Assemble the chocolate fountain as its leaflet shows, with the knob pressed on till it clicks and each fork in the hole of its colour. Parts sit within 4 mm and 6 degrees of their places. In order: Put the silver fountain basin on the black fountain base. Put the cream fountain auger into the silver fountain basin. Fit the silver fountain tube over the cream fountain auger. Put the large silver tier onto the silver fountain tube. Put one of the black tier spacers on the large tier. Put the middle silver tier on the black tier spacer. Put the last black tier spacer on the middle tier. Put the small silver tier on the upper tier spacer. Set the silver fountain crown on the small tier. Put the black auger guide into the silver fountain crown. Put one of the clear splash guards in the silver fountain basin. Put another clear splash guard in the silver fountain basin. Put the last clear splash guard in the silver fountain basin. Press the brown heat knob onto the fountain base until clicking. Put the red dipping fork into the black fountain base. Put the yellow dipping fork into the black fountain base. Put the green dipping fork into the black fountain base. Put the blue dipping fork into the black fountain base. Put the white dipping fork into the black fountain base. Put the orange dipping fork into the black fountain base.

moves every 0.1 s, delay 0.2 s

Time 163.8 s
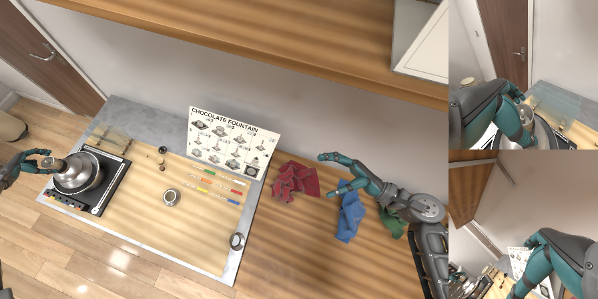C569 R579641283406535501501500600096t515488623i521606624m504606625r487607622e615619169 L332674308542586529557500418076t515499625i524408626m506408625r490460566e379621202 E500568

L550497500498516504500e501499485
L553506498499514503500e505504486
L553512496499513503500
L552516494499513503500
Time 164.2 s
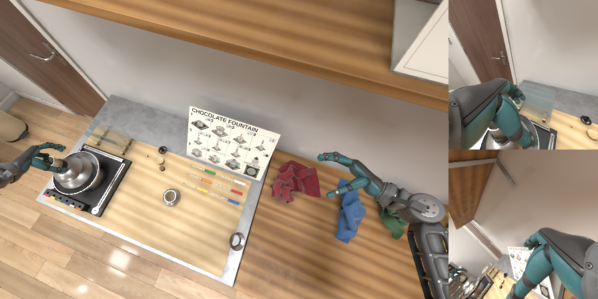C569 R579642283406535501501500600096t515488623i521606624m504606625r487607622e615619169 L351669308541590517537500407076t515499625i524408626m506408625r490460566e377619197 E500568

L551519492499512502500
L548523490499511502500
L546525488500511503500
L544528486500511503500
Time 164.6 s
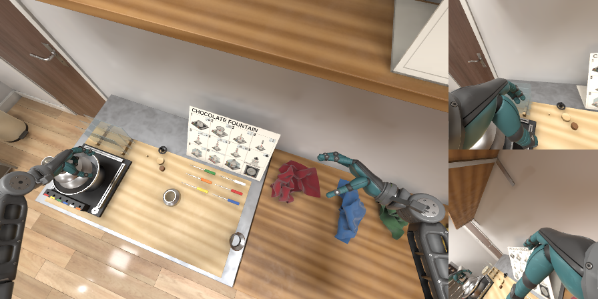C568 R579642283406535501501500600096t515488623i521606624m504606625r487607622e615619169 L373677304539592508520500402076t515499625i524408626m506408625r490460566e381622191 E500568

L542531485500510503500
L541532484500510503500
L542532484500510502500
L542531485500511502500
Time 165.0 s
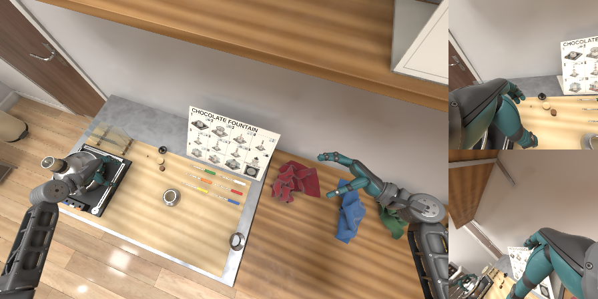C569 R579642283406535501501500600096t515488623i521606624m504606625r487607622e615619169 L392690298535594502504501400076t515499625i524408626m506408625r490460566e386625186 E500568

L543530486500511503500
L542530486500510503500
L543531486500510503500
L542531486501511503500
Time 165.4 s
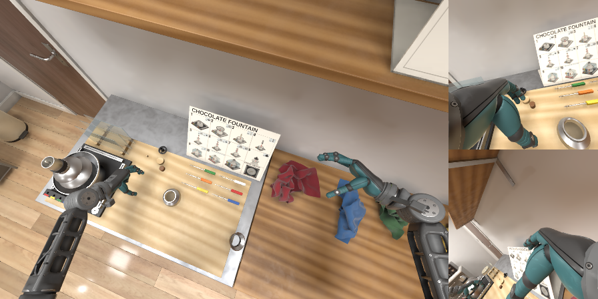C569 R579642283406535501501500600096t515488623i521606624m504606625r487607622e615619169 L410703291531595497488500401076t515499625i524408626m506408625r490460566e391629184 E500568

L541531486501511503500
L536528487501509502500
L530523490501507502500
L521516492500506502500
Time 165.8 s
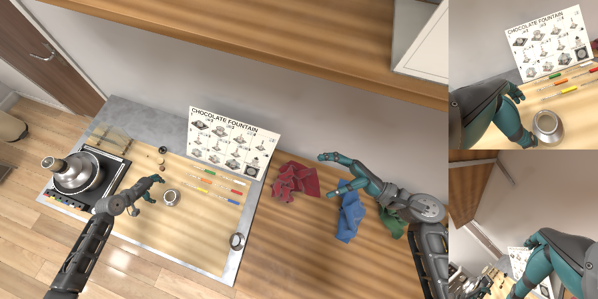C569 R579642283406535501501500600096t515488623i521606624m504606625r487607622e615619169 L430719284525596493471501404076t515499625i524408626m506408625r490460566e399634184 E500568

L513511495500504501500
L506505498
hold
hold
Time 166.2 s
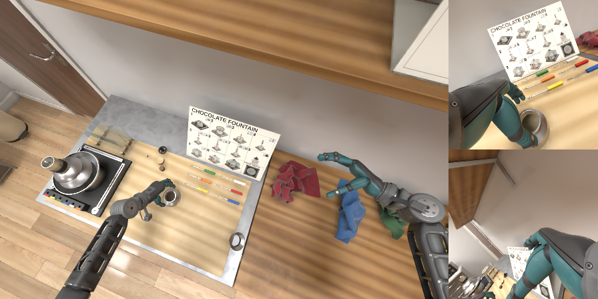C569 R579642283406535501501500600096t515488623i521606624m504606625r487607622e615619169 L437724282523597492465501406076t515499625i524408626m506408625r490460566e402636185 E500568

L499500500
hold
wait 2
L500504500
L499508500
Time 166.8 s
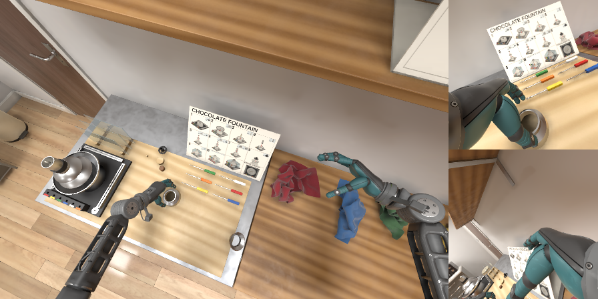C569 R579642283406535501501500600096t515488623i521606624m504606625r487607622e615619169 L436724282523597492465501406076t515499625i524408626m506408625r490460566e402636185 E500568

L499513500
L499515500
L500514500
L500511500
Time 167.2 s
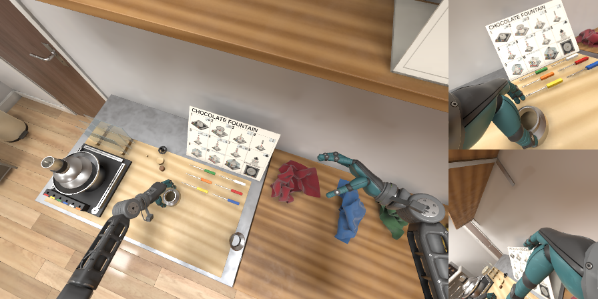C569 R579642283406535501501500600096t515488623i521606624m504606625r487607622e615619169 L436729282523597492465501406076t515499625i524408626m506408625r490460566e402637187 E500568

hold
L500501500
hold
hold
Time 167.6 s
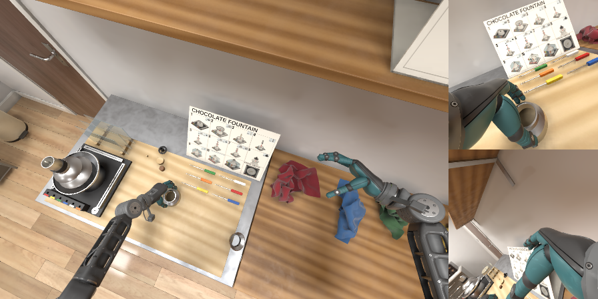C569 R579642283406535501501500600096t515488623i521606624m504606625r487607622e615619169 L436732282523597492465501406076t515499625i524408626m506408625r490460566e403638189 E500568

Lt500496500i500504500m500505500
hold
Lm500505500
Lt500496500i500503500m500505500
Lt500496500i500503500m500505500
Li500504500m500505500
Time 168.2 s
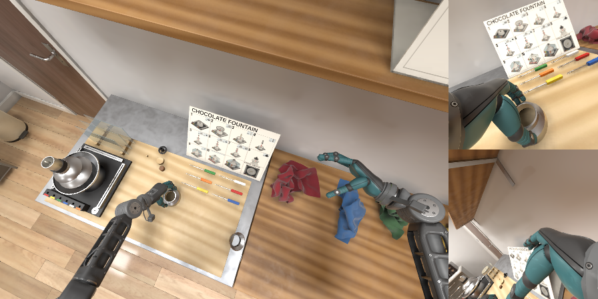C569 R579642283406535501501500600096t515488623i521606624m504606625r487607622e615619169 L436732282523597492465501406069t515495625i524411626m506412625r490460566e403638188 E500568

Lt500496500i500504500m500505500
Lt500496500i500504500m500505500
Li500504500m500505500
Lt500496500i500505500m500499500
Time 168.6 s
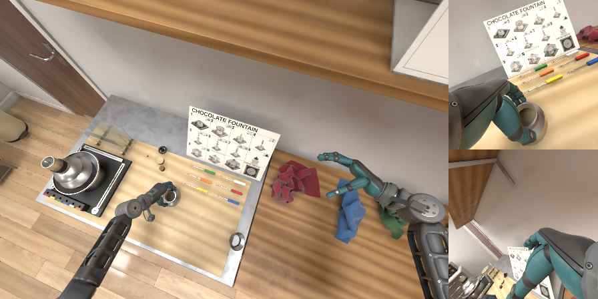C569 R579642283406535501501500600096t515488623i521606624m504606625r487607622e615619169 L436732282523597492465501406060t515492625i524415626m506418625r490460566e403638188 E500568

Lt500501500i500505500
Li500505500
Lt500496500i500502500m500503500
Lt500487499i499506499m500508499r500500498
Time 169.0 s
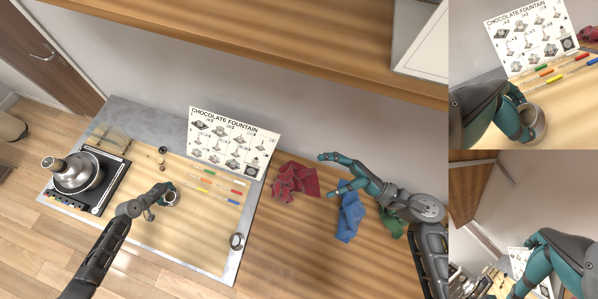C569 R579642283406535501501500600096t515488623i521606624m504606625r487607622e615619169 L436732282523597492465501406055t516489625i524420626m506419626r490460566e403638188 E500568

Lt501477497i499509499m500512498r500500497
Lt501476496i499512498m500511497
Lt501475496i499513498m500513497r500500497
Lr500500497
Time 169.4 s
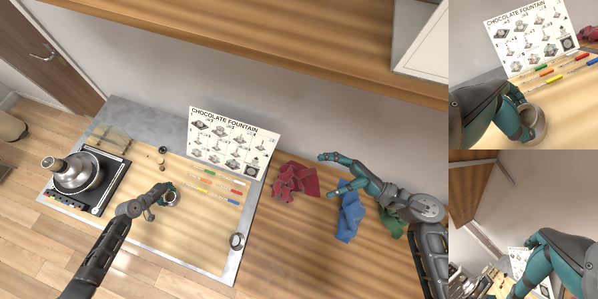C569 R579642283406535501501500600096t515488623i521606624m504606625r487607622e615619169 L436732282523597492465501406052t515488625i524422626m506421625r490460564e403638188 E500568

hold
Lr500500497
hold
Lr500499497
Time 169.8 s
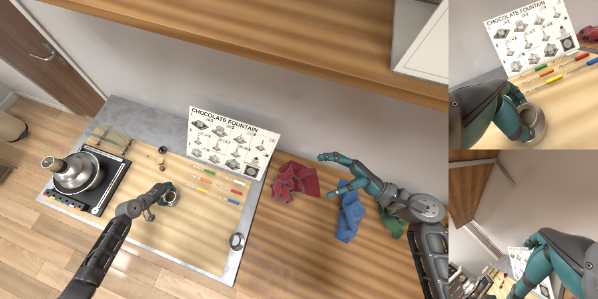C569 R579642283406535501501500600096t515488623i521606624m504606625r487607622e615619169 L436732282523597492465501406050t515487625i524422626m507421625r490460561e403638188 E500568

L501495500
L499488500
L490480502500498500500t502475496m499512497r500499498
L481473504500496500500
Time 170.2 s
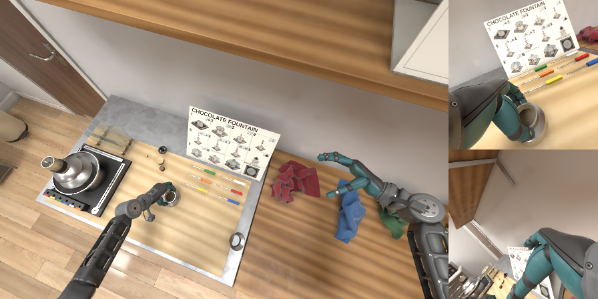C569 R579642283406535501501500600096t515488623i521606624m504606625r487607622e615619169 L436730282523597492465501406050t515487625i524422626m507422625r490459558e403637188 E500568

L472466506500495500500
L466461508500494500500e484487489
L463459509500493500500
L463460508500493500500
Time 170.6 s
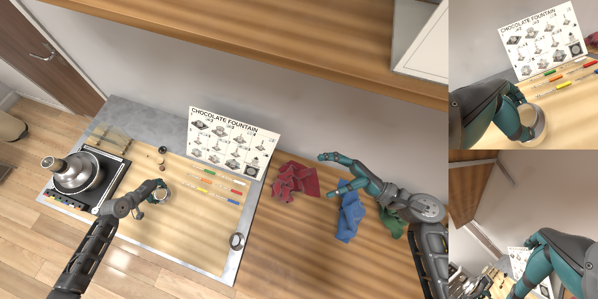C569 R579641283406535501501500600096t515488623i521606624m504606625r487607622e615619169 L427717284524597494471501404050t515487625i524422626m506422625r490458556e398634184 E500568

L462461508500492500500
L461462509500492500500
L461463509500492500500
L459463509500491500500
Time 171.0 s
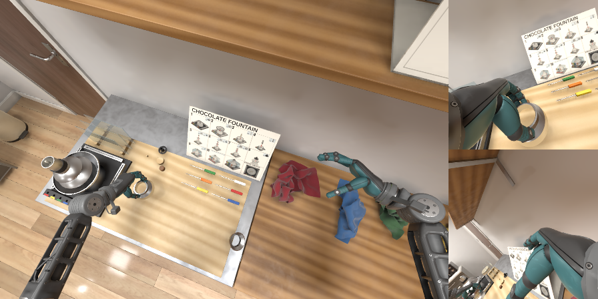C569 R579641283406535501501500600096t515488623i521606624m504606625r487607622e615619169 L410700287524597497483501402050t515487625i524422626m506422625r490458556e390627180 E500568

L458465509500491500500
L457466509500490500500
L457466509500490500500
L458466508499490500500
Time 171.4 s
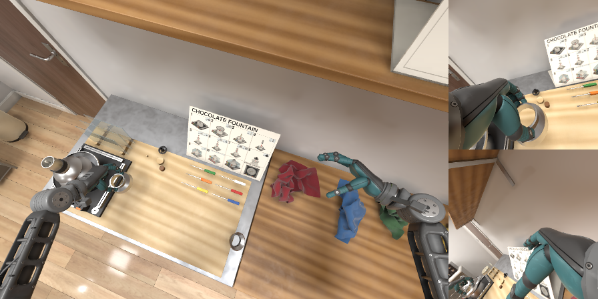C569 R579641283406535501501500600096t515488623i521606624m504606625r487607622e615619169 L390682292525597500498501400050t515487625i524422626m506422625r490458556e383620179 E500568

L459464508499490500500
L460463508500490500500
L458466508500491500500
L455471509500490500500
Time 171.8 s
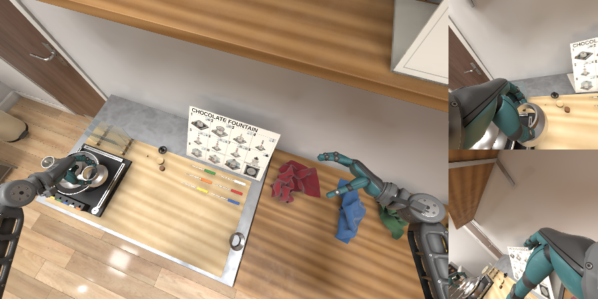C569 R579641283406535501501500600096t515488623i521606624m504606625r487607622e615619169 L374669295525597503511500401050t515487625i524422626m506422625r490458556e379616181 E500568

L451478512500489501500t503476496r500499500
L449486514500489501500
L448493515500489500500
L449498514500490500500
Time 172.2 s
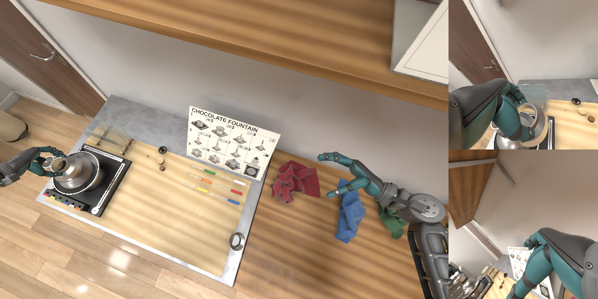C569 R579641283406535501501500600096t515488623i521606624m504606625r487607622e615619169 L354658300524597507526500404050t515487625i524422626m506422625r490457556e374612186 E500568

L457503512500491501500
L468507509500493501500
L483514504
L495519501
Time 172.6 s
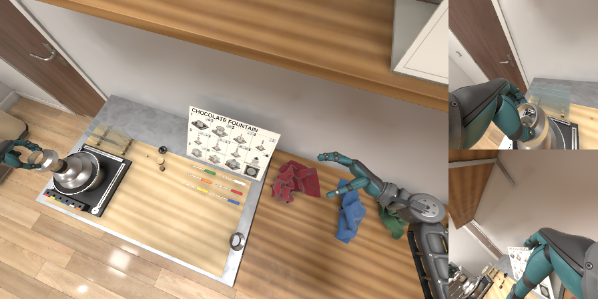C568 R579642283406535501501500600096t515488623i521606624m504606625r487607622e615619169 L332658306523597510541500409050t516487625i524422626m506422625r490457556e370609198 E500568

L500520500
L500516500
L500508501
hold
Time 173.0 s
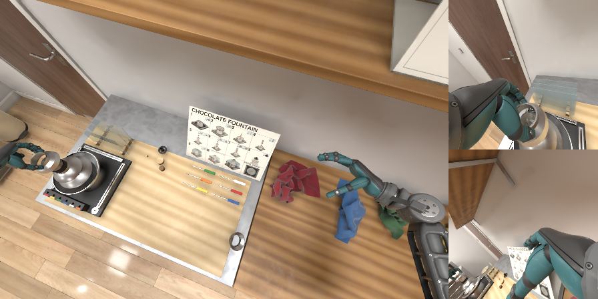C569 R579641283406535501501500600096t515488623i521606624m504606625r487607622e615619169 L331666307523597510541500409050t516487625i524422626m506422625r490457556e371611200 E500568

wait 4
Lt501475495
hold
hold
L500502500500500501500
L499504500500500502500
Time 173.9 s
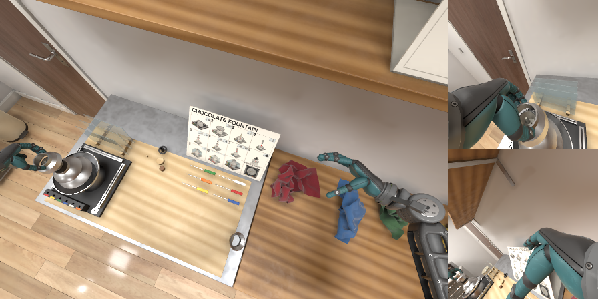C569 R579641283406535501501500600096t515488623i521606624m504606625r487607622e615619169 L331666307523597510541500409050t516487624i524422626m506422625r490457556e372612200 E500568

L499506500
L499507500500500501500
L500512500500500501500
L500518500
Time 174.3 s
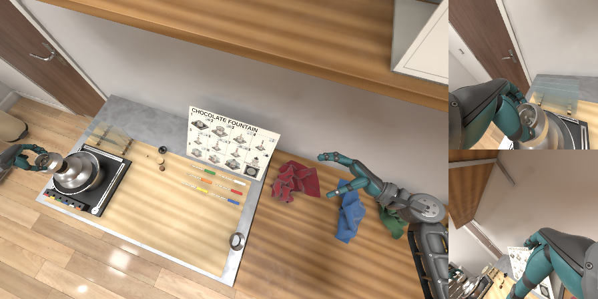C569 R579641283406535501501500600096t515488623i521606624m504606625r487607622e615619169 L331669307521597510541501409050t516487624i524422626m506422625r490457556e372613200 E500568

L500519500
L500516500
L500512500
L500508500
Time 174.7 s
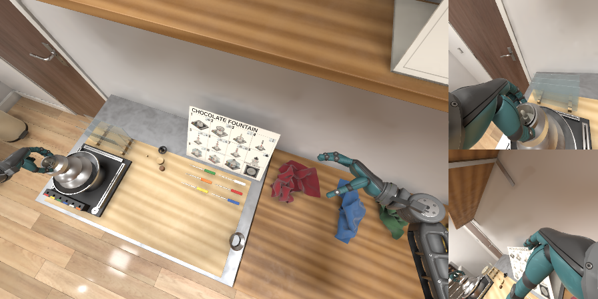C569 R579641283406535501501500600096t515488623i521606624m504606625r487607622e615619169 L331676307520597510541501409050t516487624i524422626m506422625r490457556e373615202 E500568

hold
L500501500
hold
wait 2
Lt500476496
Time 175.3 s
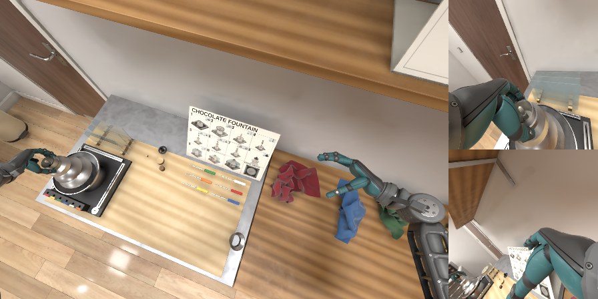C569 R579642283406535501501500600096t515488623i521606624m504606625r487607622e615619169 L331679307520597510541501409050t516487624i524422626m506422625r490457556e375616203 E500568

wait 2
Lt500488499i499506499m500506499
Lt501500500i500500501m500501500
Lt500502500i500498500m500498500
Lt500504500i500496500m500496500
Lt500509500i500489499m500489500r500501502
Lt500509500i500488500m500489500r500501505
Lt500505500i500492500m500492500r500501505
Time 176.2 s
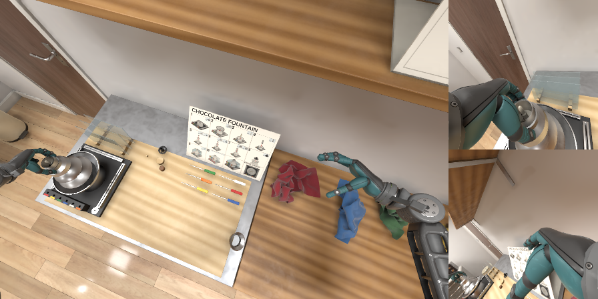C569 R579642283406535501501500600096t515488623i521606624m504606625r487607622e615619169 L331679307520597510541501409057t515491624i524419626m506419625r490457556e375616203 E500568

Lm500498500r500501505
Lr500501505
Lr500501505
hold
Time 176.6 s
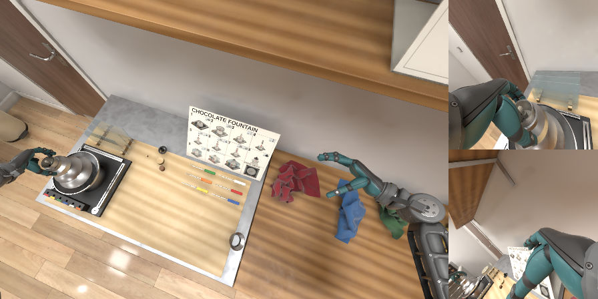C569 R579641283406535501501500600096t515488623i521606624m504606625r487607622e615619169 L331679307520597510541501409073t515497625i524409626m506409625r490459562e375616203 E500568

hold
L500494500t500511500i500488500m500488500
L501487500
L504481499t500509499
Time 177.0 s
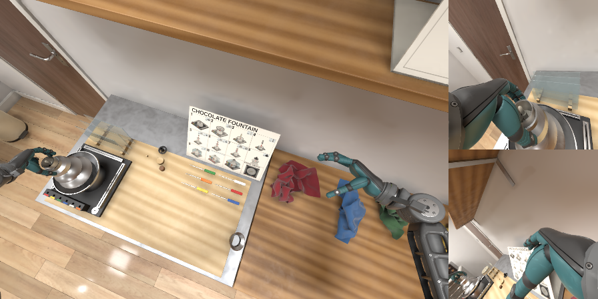C569 R579641283406535501501500600096t515488623i521606624m504606625r487607622e615619169 L331679307520597510541501409073t515497625i524409626m506410626r490459566e375616203 E500568

L511477498500501501500
L526480495499503502500
L540485493498505502500
L549493491498506503500
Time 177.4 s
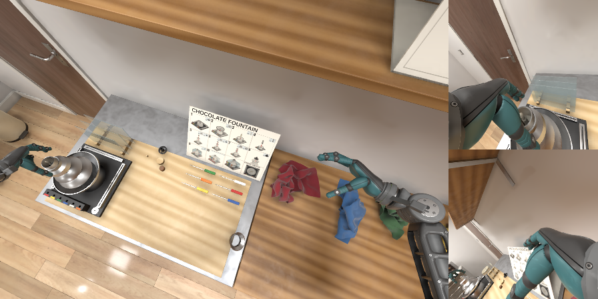C569 R579642283406535501501500600096t515488623i521606624m504606625r487607622e615619169 L336669305518598509539501408095t515508624i524399626m506398626r490459566e373613196 E500568

L552500490498506503500e505501477
L553506489498507503500
L553510489498507503500
L553513488498507503500
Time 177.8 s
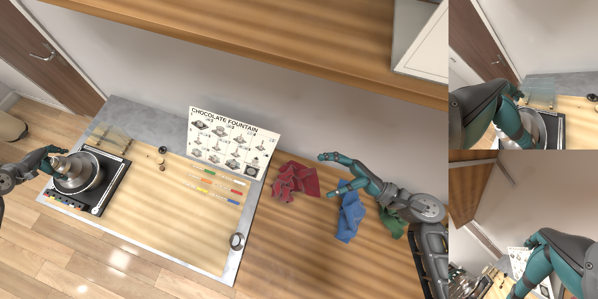C569 R579641283406535501501500600096t515488623i521606624m504606625r487607622e615619169 L355668301515599506532501405095t515508624i524399626m506398626r490459566e375614188 E500568

L552515487498507504500
L550517487498508504500
L549520486498508504500
L548522485498508504500
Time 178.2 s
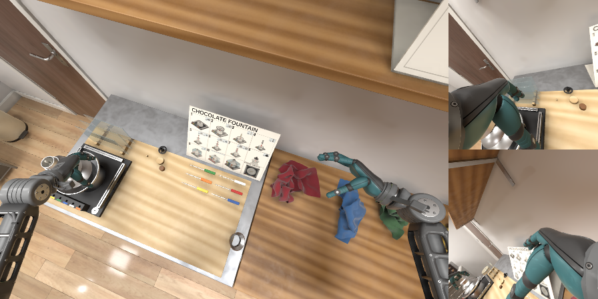C569 R579641283406535501501500600096t515488623i521606624m504606625r487607622e615619169 L381675295508600501520499402095t515508624i524399626m506398626r490459566e381618180 E500568

L548524484498508504500
L546526484498508505500
L545527482499508505500
L544527481499508505500
